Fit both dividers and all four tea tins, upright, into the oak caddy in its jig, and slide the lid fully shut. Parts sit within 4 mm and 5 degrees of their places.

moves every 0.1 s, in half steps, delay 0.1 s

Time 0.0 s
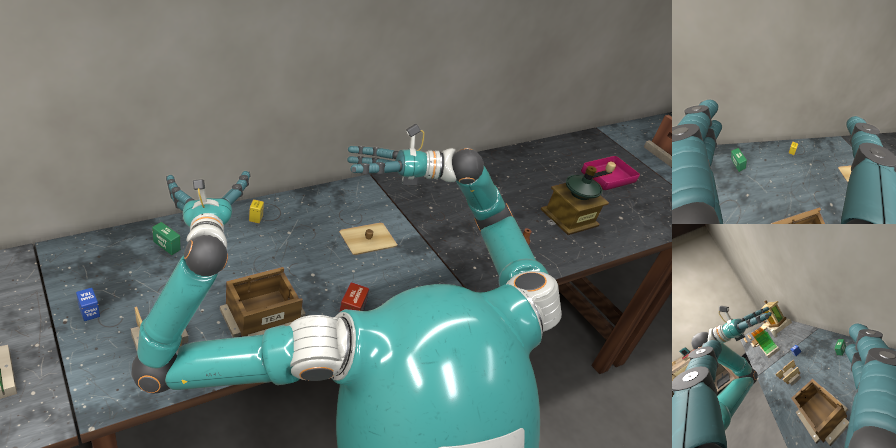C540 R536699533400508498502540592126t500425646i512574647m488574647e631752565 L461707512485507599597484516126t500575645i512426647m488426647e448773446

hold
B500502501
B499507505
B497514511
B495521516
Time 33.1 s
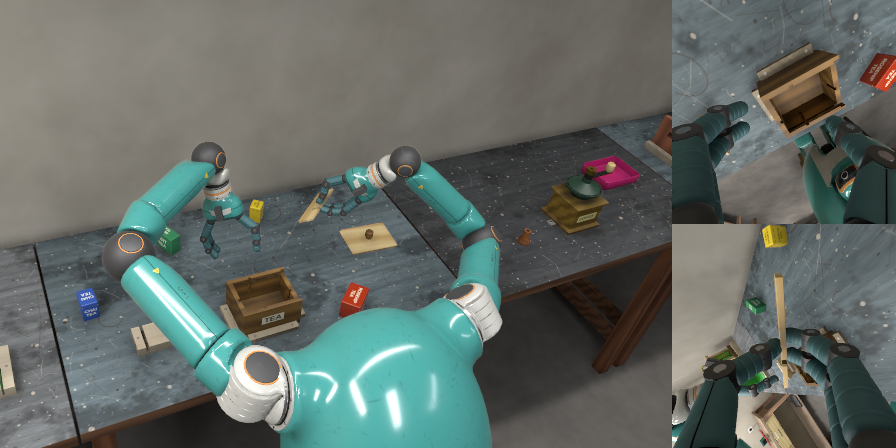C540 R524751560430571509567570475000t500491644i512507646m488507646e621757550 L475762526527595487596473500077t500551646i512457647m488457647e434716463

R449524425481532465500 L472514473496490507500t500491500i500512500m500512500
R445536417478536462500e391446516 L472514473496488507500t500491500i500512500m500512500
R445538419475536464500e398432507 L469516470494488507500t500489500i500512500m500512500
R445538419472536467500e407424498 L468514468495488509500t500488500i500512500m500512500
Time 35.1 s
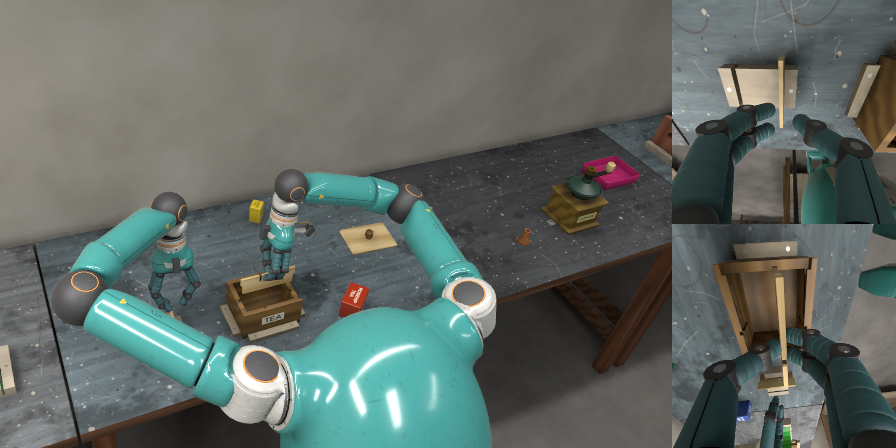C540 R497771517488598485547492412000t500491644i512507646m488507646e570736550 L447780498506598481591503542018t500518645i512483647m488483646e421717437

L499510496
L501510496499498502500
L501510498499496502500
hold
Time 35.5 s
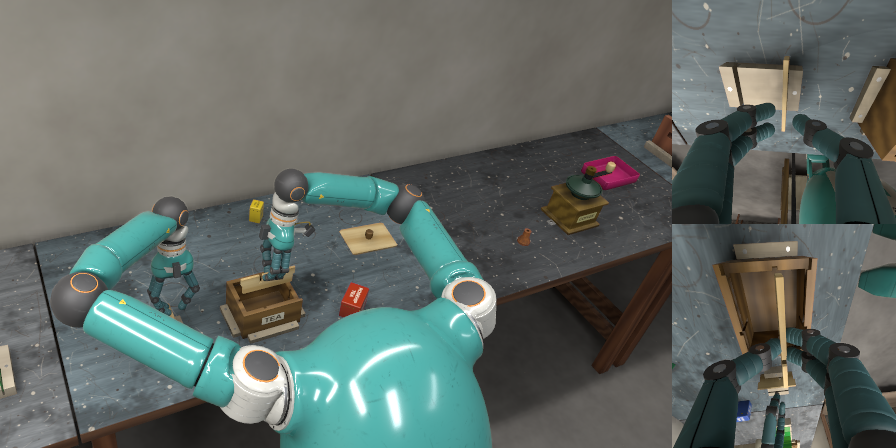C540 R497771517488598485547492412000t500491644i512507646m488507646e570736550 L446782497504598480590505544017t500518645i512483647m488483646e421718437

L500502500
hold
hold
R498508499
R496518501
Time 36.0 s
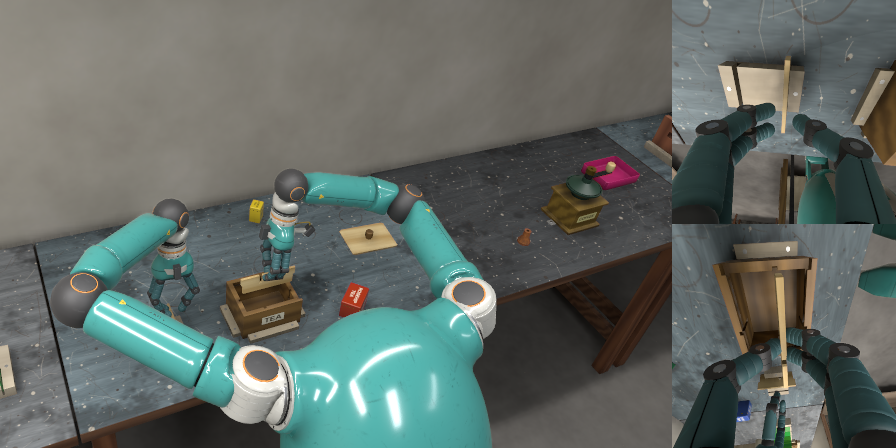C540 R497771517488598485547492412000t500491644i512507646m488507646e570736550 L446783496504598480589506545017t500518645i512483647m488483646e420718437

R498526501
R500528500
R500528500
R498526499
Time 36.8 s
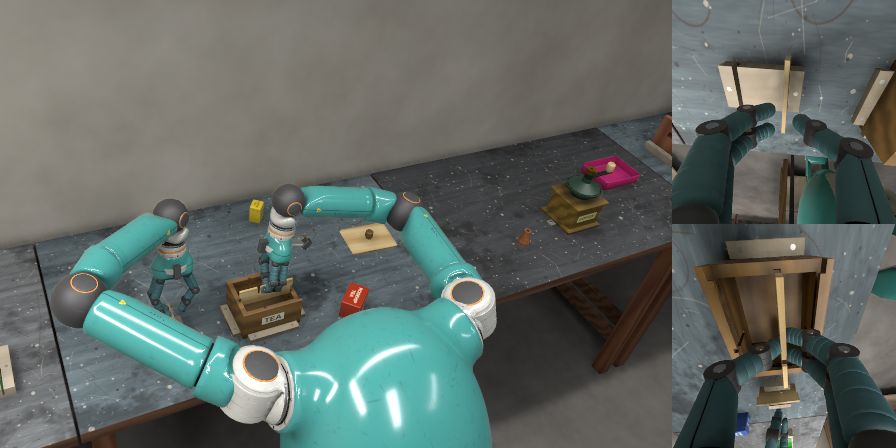C540 R496782517488598485547492412000t500491644i512507646m488507646e571742550 L446783496504598480589505545017t500518645i512483647m488483646e420718437

R500500500
hold
R500502500
R500510500
R500518500
R500514500
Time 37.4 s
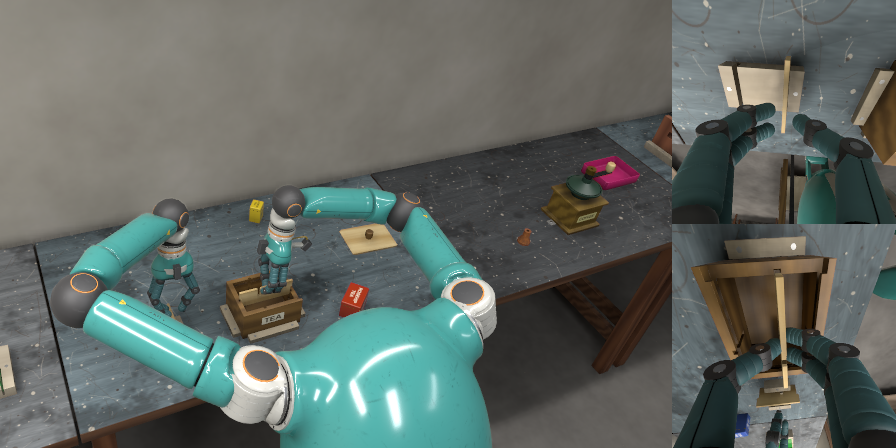C540 R496783517488598485547492412000t500491644i512507646m488507646e571743550 L446783496504598480589505545017t500518645i512483647m488483646e420718437

hold
hold
R498496499
R498492499
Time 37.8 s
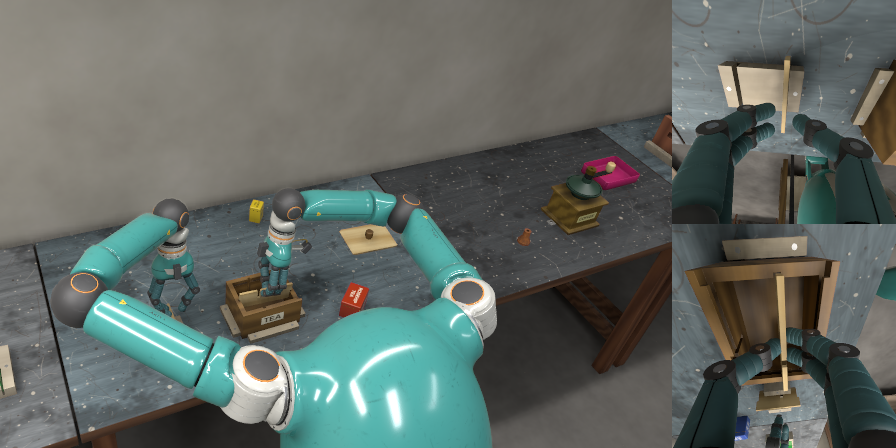C540 R496785517488598485547492412000t500491644i512507646m488507646e572744550 L446783496504598480589505545017t500518645i512483647m488483646e420718437

R500490500
R500490500
hold
R500498500
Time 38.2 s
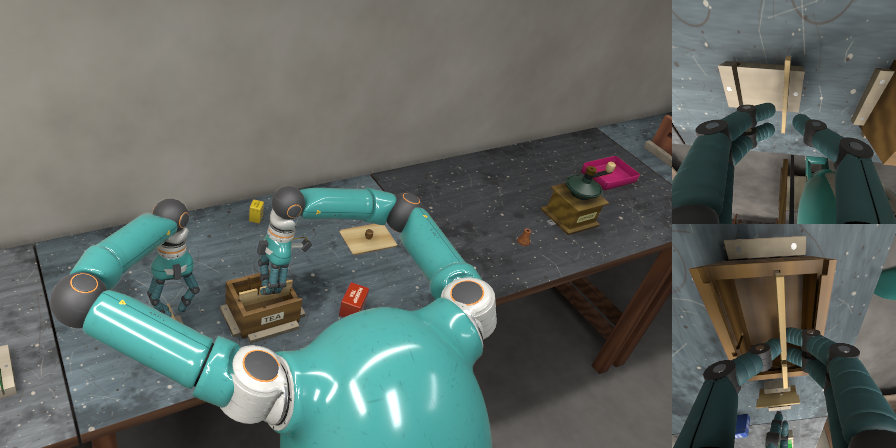C540 R496783517488598485547492412000t500491644i512507646m488507646e571743550 L446783496504598480589505545017t500518645i512483647m488483646e420718437

hold
hold
R500500500501498496500
R500502500502498492500
hold
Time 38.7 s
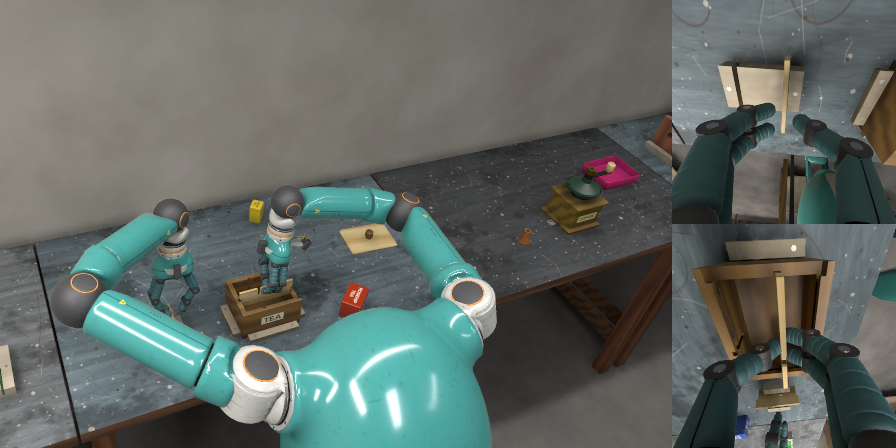C540 R496783517490598485547491412000t500491644i512507646m488507646e571742550 L446783496504598480589506545017t500518645i512483647m488483646e420718437

hold
hold
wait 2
R498500499499500504500
R498502499498500506500
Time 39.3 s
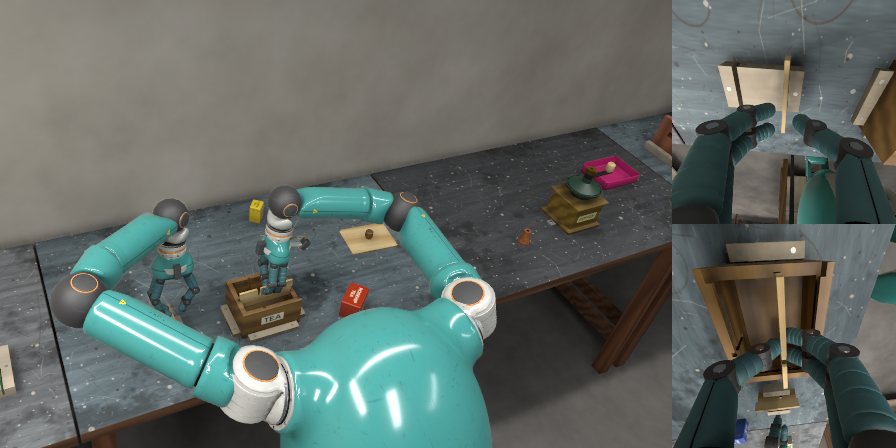C540 R496783517492599486547491412000t500491644i512507646m488507646e570742549 L446783496504598480589505545017t500518645i512483647m488483646e420718437

hold
R500500500499500502500
hold
hold
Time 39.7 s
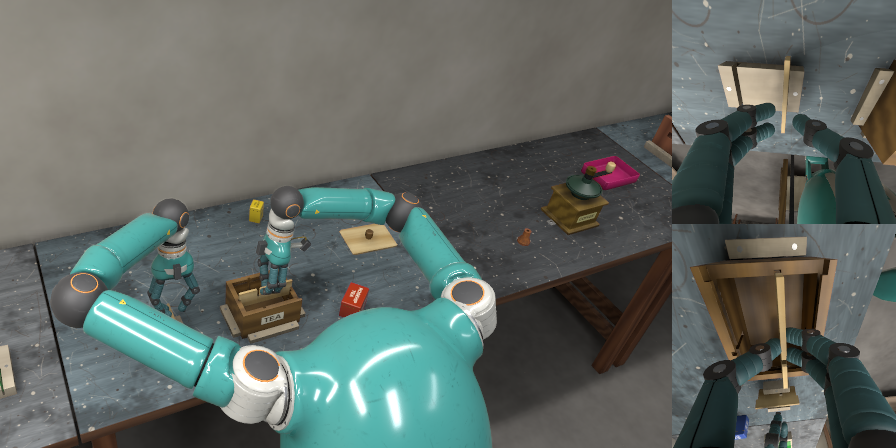C540 R496783517489598485547492412000t500491644i512507646m488507646e571742550 L446783496504598480589505545017t500518645i512483647m488483646e420718437

hold
R500502500498500499500
R500502500496500499500
hold
hold
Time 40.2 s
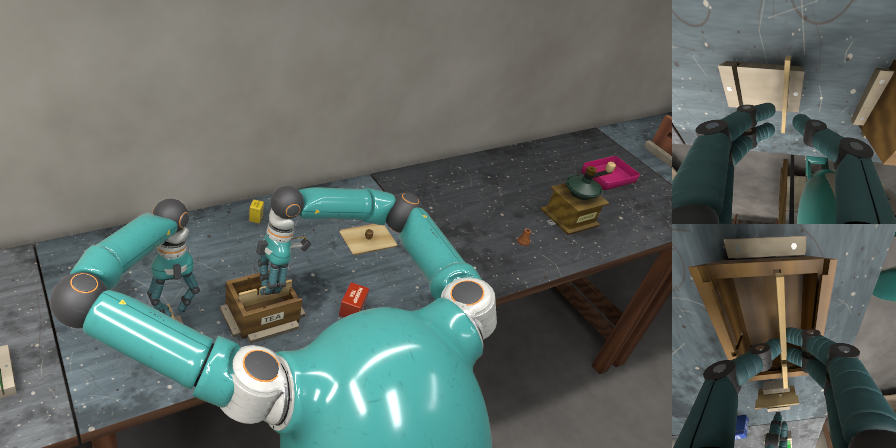C540 R496783517489598483547490412000t500491644i512507646m488507646e571743550 L446783496504598480589505545017t500518645i512483647m488483646e420718437

hold
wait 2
R500506500
R500512500
hold
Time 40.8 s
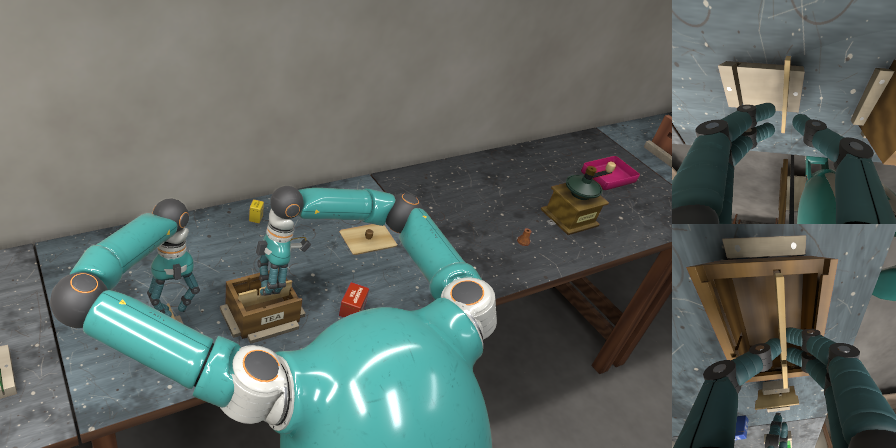C540 R496784517489598483547490412000t500491644i512507646m488507646e571743550 L446783496504598480589505545017t500518645i512483647m488483646e420718437

hold
hold
R500506500
R500512500
R500516500
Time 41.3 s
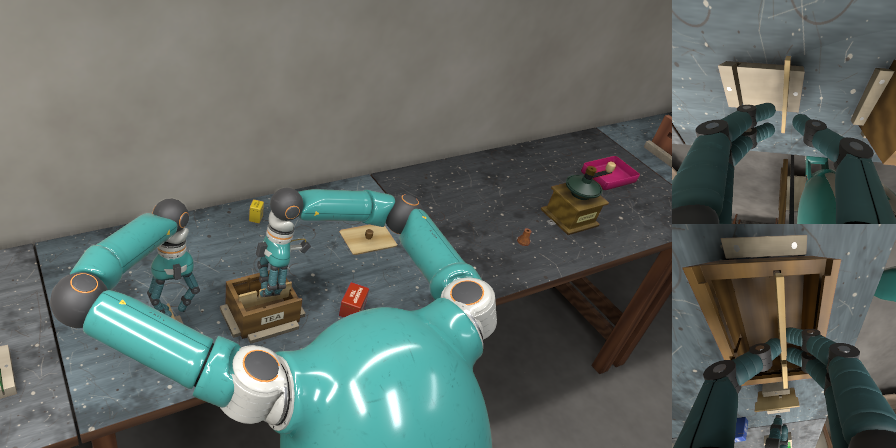C540 R496785517489598483547490412000t500491644i512507646m488507646e571744550 L446783496504598480589505545017t500518645i512483647m488483646e420718437

R500514500
R500510500
hold
hold
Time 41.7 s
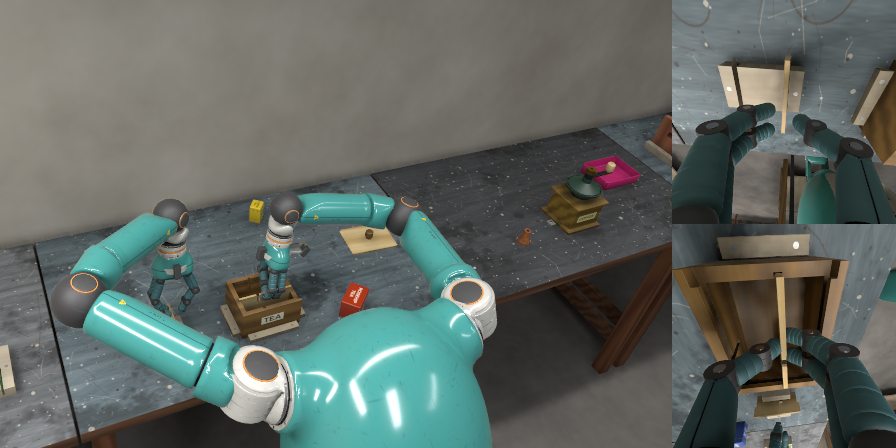C540 R496788517489598483547490413000t500491644i512507646m488507646e571746550 L446783496504598480589505545017t500518645i512483647m488483646e420718437

hold
R500510500 L501510498
R500522500t500518491i500485493m500484492 L501522496e500502500
R500520500t500506498i500495498m500494498 L502532494e498506499
R500510500t500499500i500501500m500501500 L502536492500502500500t500496500i500504500m500503500e497510497
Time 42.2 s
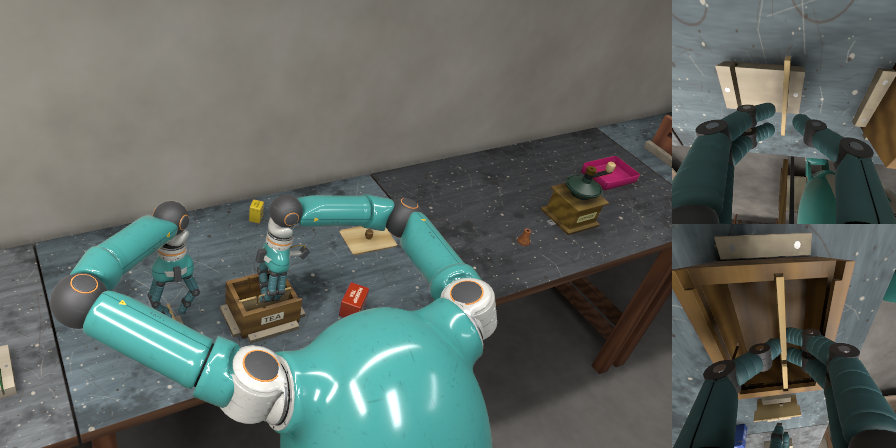C540 R496790517489598483547490412000t500491644i512507646m488507646e572747550 L446786496504598480589505545017t500518645i512483647m488483646e420719437

Rt500498500i500502500m500502500 L502534492t500495500i500505500m500504500e497508497
R500498500t500497500i500503500m500503500 L502528494i500505500e496508499
R499494502t500498499 Lt500495500i500505500m500504500
R500496500 L502506499t500495500i500505500m500504500
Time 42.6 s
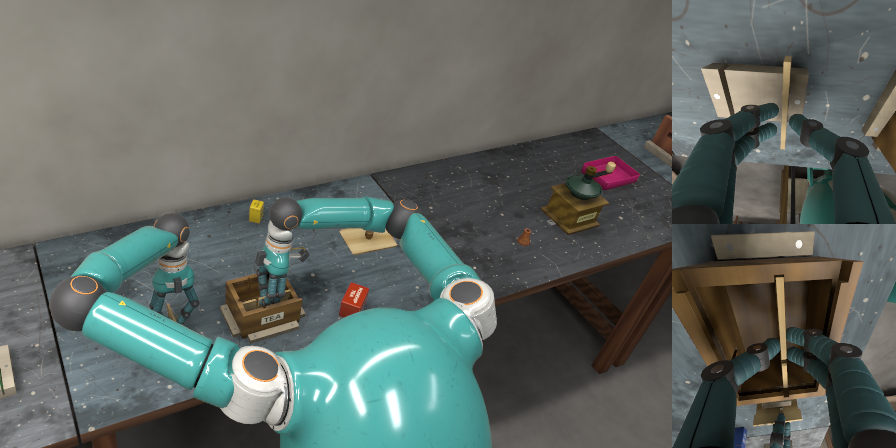C540 R496791517489598483547490413005t500488645i512510646m488510647e572748550 L447792495504598480589505545010t500513645i512487647m488486646e420720437

R500496500i500503500m500503500 Lt500495500i500505500
Rt500499501i500503500m500503500 Lt500498500i500505500m500504500
Lt500501500i500500499m500504501
Rt500499501 Lt500495498i500505498m500503499
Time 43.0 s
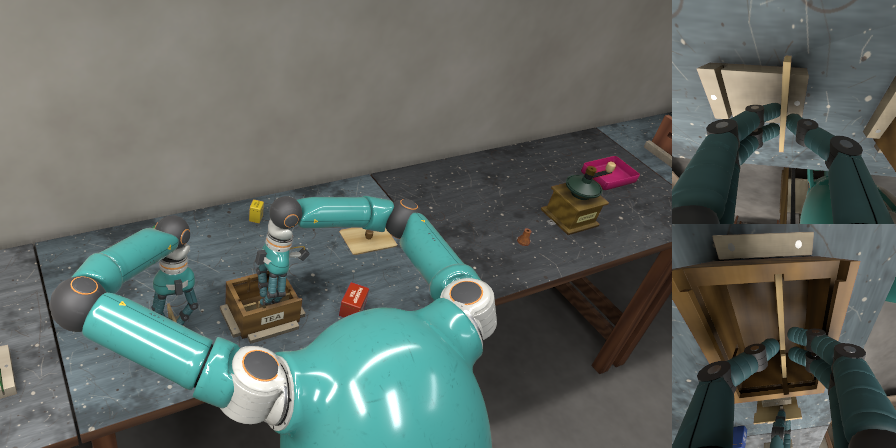C540 R496791517489598483547490413009t500486644i512512646m488512647e571747550 L447793495504598480589506545003t500510646i512490647m488489646e420721437

Lt500484492i500512494m500509495
Lt500474486i500519491m500516492
Ri500502500 Lt500473484i500522489m500518490
Lt500475485
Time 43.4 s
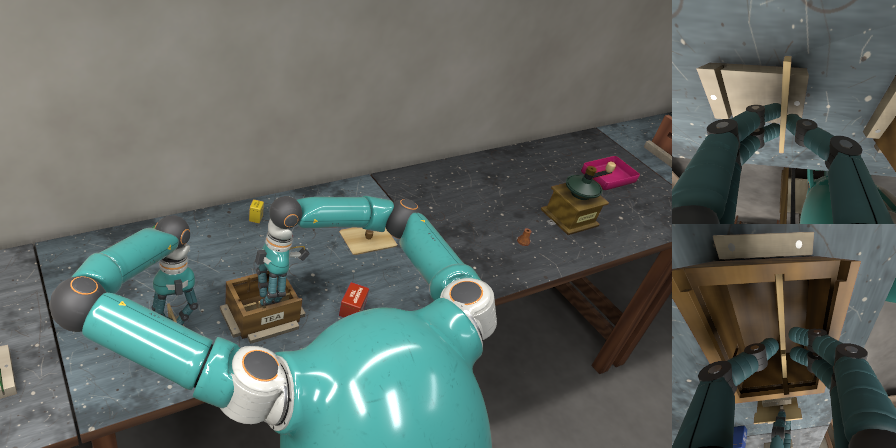C540 R496791517489598483547490413010t500486645i512513646m488513647e571747550 L447793495504598480589506545000t500508645i512491647m488491646e420721437

R500498500 L500498500m500519490
R500490500i500502501 L500488500
R502480501 L500476500
R502466501i500500501 L507456504
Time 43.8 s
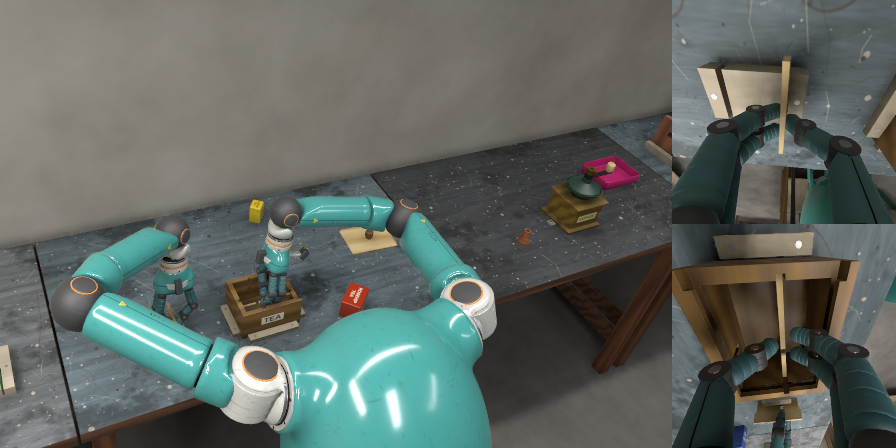C540 R496790517489598483547490413011t500486645i512514646m488513647e571747550 L447792495504598480589505545000t500508645i512491647m488491646e420720437

R506454502500498500500t500495500i500503500m500505500 L522440511
R521454506498492501500t500487500i500511499m500513500 L557442527
R540460514497486503500t500479500i500520499m500521500 L586454540500498500500
R564476523496480505500t500479500i500522500m500522500 L602458549e538474576
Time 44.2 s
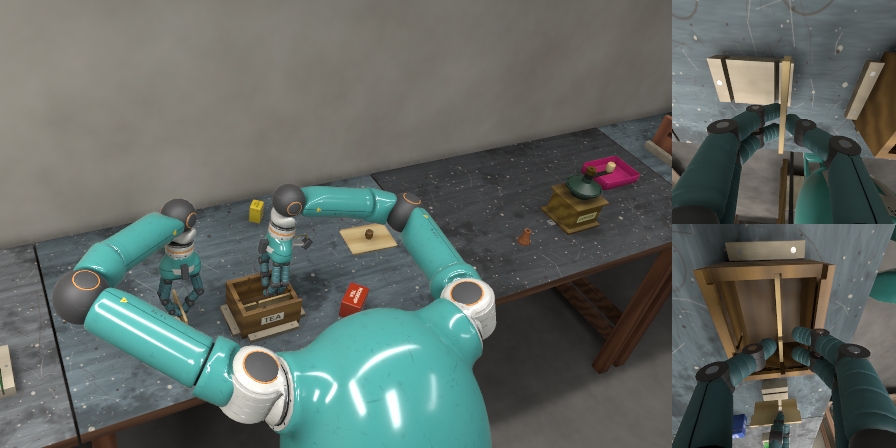C540 R498781518489598482550490414019t500481645i512518647m488517647e573742550 L452781497504598480589505545000t500508645i512491647m488491646e422717440

R583488529496472505500t500485500 L604460550
R592498529496468505500 L605462548501500502500
R592502529496468507500i500503500 L601464546
R593504532496470507500m500501500 L588472541500498500500
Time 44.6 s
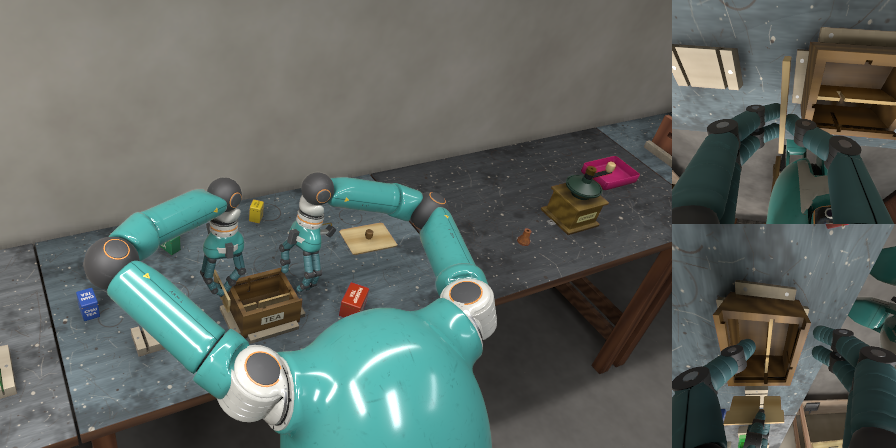C540 R514778523489597478565490425060t500461645i512538647m488538647e589743554 L475773508503598481589506545000t500508645i512491647m488491646e431712457

R595504532496468507500 L571484534e547486552
R593506532495468509500 L546498522
R590508529495468509500 L522510511502500501500
R582514524496470507500 L506514502
